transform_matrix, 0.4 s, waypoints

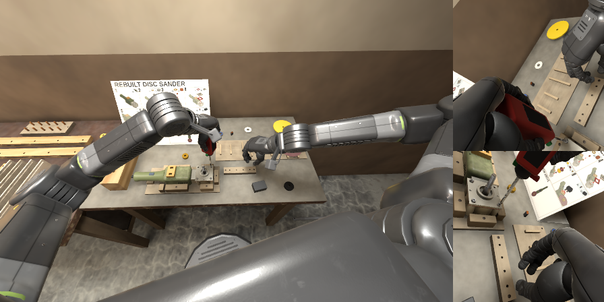R 356 -221 113, 0 0 -100, 82 57 1, 13, tips 15 33 125, 24 61 126, 7 61 125, -9 41 66, -21 39 59. L 405 -73 222, 1 0 -100, -68 73 0, 36, tips 15 -21 124, 20 -72 126, 4 -71 125, -13 -70 121, -28 -67 109. Base. Head -17 53. Camera 63 -24 641, 56 -18 -81, -30 -95 0
right matrix: -0.573 0.819 0.004 0.356 0.819 0.573 0.005 -0.221 0.001 0.006 -1.000 0.113; gripper: 0.013; thumb: 0.015 0.033 0.125; index: 0.024 0.061 0.126; middle: 0.007 0.061 0.125; ring: -0.009 0.041 0.066; little: -0.021 0.039 0.059
left matrix: -0.731 -0.682 0.005 0.405 -0.682 0.731 -0.002 -0.073 -0.002 -0.005 -1.000 0.222; gripper: 0.036; thumb: 0.015 -0.021 0.124; index: 0.020 -0.072 0.126; middle: 0.004 -0.071 0.125; ring: -0.013 -0.070 0.121; little: -0.028 -0.067 0.109
base: 0.000 0.000 0.000
head: -0.304 0.933

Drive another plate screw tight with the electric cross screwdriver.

left matrix: -0.737 -0.676 0.004 0.404 -0.676 0.737 -0.001 -0.071 -0.003 -0.003 -1.000 0.217; gripper: 0.020; thumb: 0.017 -0.058 0.111; index: 0.020 -0.051 0.121; middle: 0.003 -0.062 0.123; ring: -0.012 -0.063 0.119
